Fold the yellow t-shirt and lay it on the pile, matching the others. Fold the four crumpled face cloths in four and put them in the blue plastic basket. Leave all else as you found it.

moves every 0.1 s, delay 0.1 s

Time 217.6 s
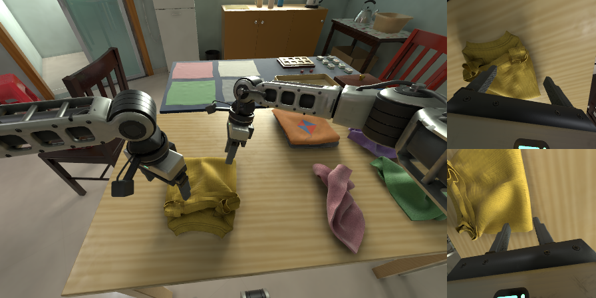C545 R503607344478596483500517599048e570542308 L466594310501600507411497546098e397537285 E494546

R499512501500501499500 L510503505504485499500
R499510501 L510503505504486499504
R500509501 L509503504504487499500
R500509500 L507503504503489499503
R500507500 L506502503502491500500
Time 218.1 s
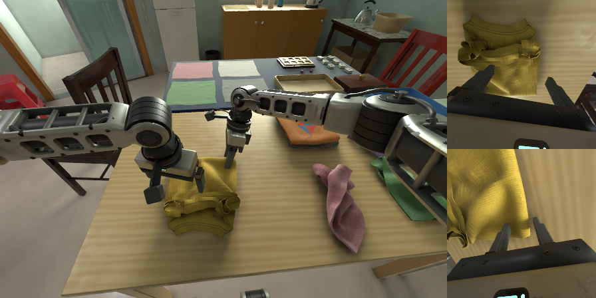C545 R503613345479596483502518598048e567545308 L472596312500599515402497520107e401540288 E494546

R500504500 L505501503502493500500
R500502500
hold
hold
hold
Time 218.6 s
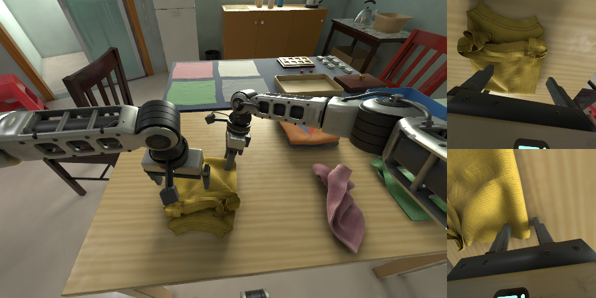C545 R503616345479596483502518598048e567547307 L474596313499599517401497510110e404541290 E494546

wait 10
R500501499502500500500
R500502498504500500491
R500501497
R501501496499500500490
R501501495496500500490
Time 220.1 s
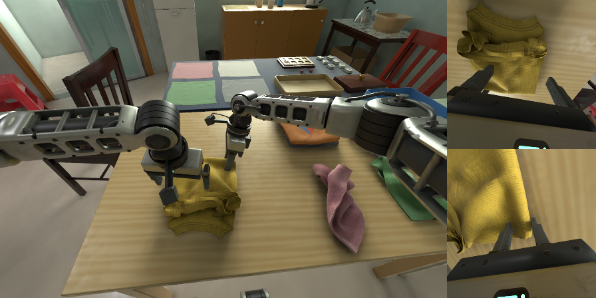C545 R503616344479597487502514599039e569546307 L474596313499599517401497510110e404541290 E494546

R500501496495500500490
R500501495494499500500
R500501495493500500493
R500502495492500500500
R500502495491500500493
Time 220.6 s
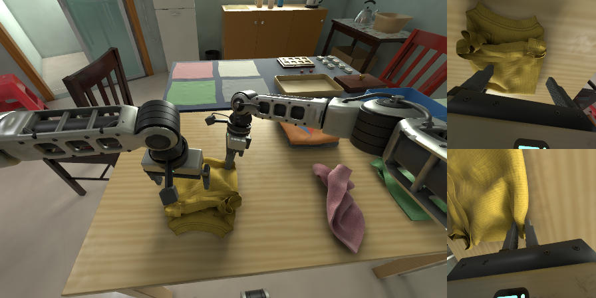C545 R503615342479595477502523597014e567547307 L474596313499599517401497510110e404541290 E494546

R500501495492500500493
R500502495493500500495
R500502496495500500495
hold
hold
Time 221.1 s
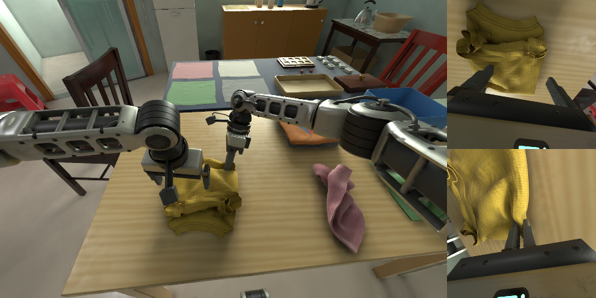C545 R503615340478591466501536593008e563549308 L474596313499599517401497510110e404541290 E494546

hold
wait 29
L505505505502498500500
L510510511504497499500
L513514515505496499500e514504507
L514516516506496499500
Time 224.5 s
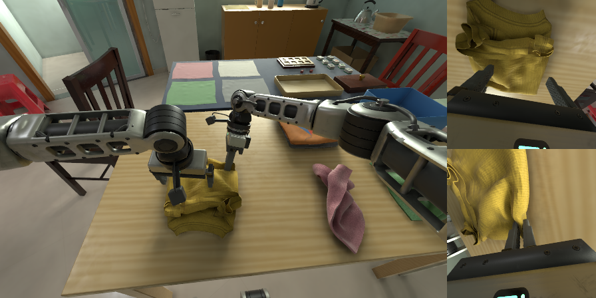C545 R502615340478591465501536593008e563549308 L476599316499598521400497507110e406542291 E494546

L512517514505496500500
L509517510504497500500
L505517506
L502517501500499499500
L500515498498500500500
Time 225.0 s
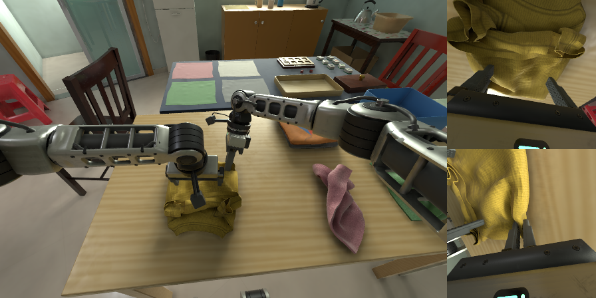C545 R502615340478591465501536593008e563549308 L481609322498596527400497501110e412546293 E494546

L501513496497500500500
L501508495495500499500
L501505493494500499500
L500503490493500499500
L501502487491500500500
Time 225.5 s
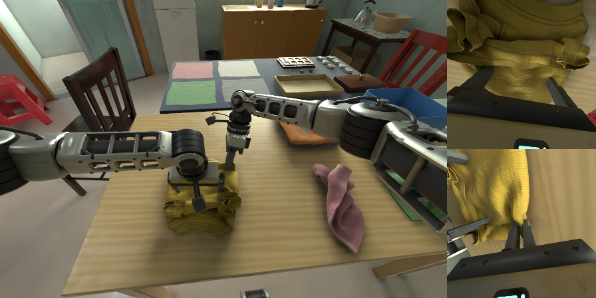C545 R502615340478591465501536593008e563549308 L482614319499598519400499501110e413550292 E494546

L500502485491500500500
L501501485493500499500
L501501486494500499500
L500501487495500500500
L500502487496501500500
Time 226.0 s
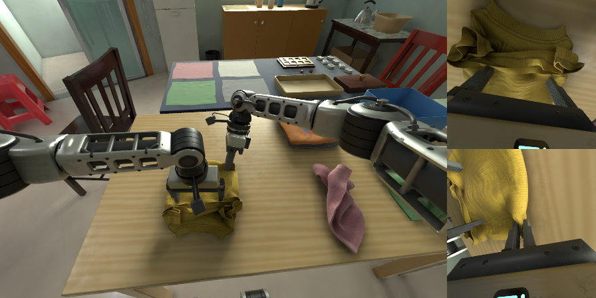C545 R502615340478591465501536593008e563549308 L482614312500600506400500501110e412551292 E494546

L500502486497500500500
L500501486497500500500e499499500
L500501487
L501501488498500500500
L501501487
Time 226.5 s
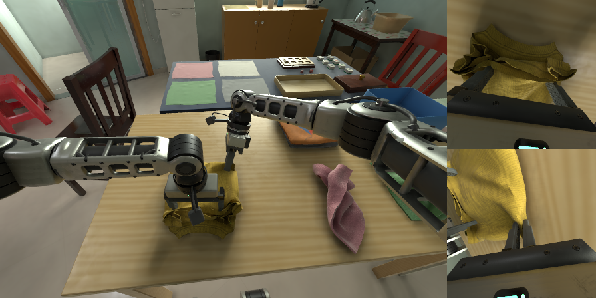C545 R502615340478591465501536593008e563549308 L482614304500600501400500501110e411551291 E494546

L500501486
L500501486
L500501486
L500502485
L500502484
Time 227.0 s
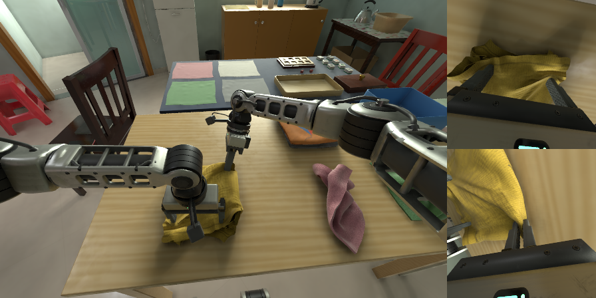C545 R502615340478591465501536593008e563549308 L482614297500600501400500501110e411553290 E494546

L501501483
L501501484
L501500486
L501500488
L500500490
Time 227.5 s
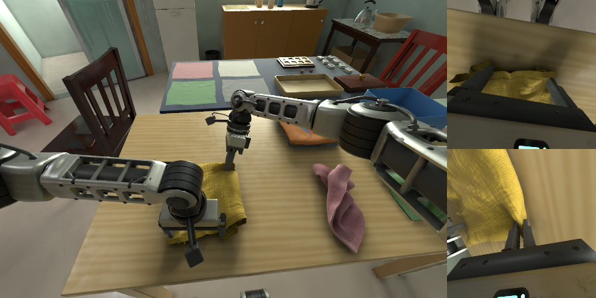C545 R502615340478591465501536593008e563549308 L482615288500600500400500501110e410554290 E494546

L500501492
L499500494
L498496497500501500500
L497491499500502500495
L496484499500504500500e495486503
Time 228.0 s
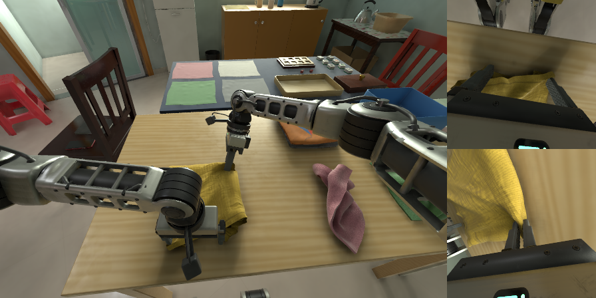C545 R502615340478591465501536593008e563549308 L482614285500600500400500502110e410555289 E494546

L494479500500505500493e494485502
L494479500499506500500e493486501
L493481500499507500496
L493485501500508500500
L493490503500509500495
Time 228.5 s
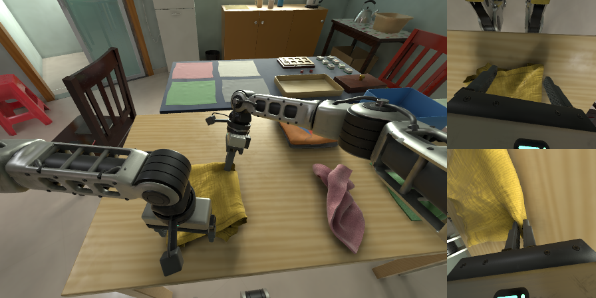C545 R502615340478591465501536593008e563549308 L478603285500600500401500513097e407548290 E494546

L492494507500510500500
L492495510501512499494
L491495515501515499500
L490496518501517499494
L490496520501517498500
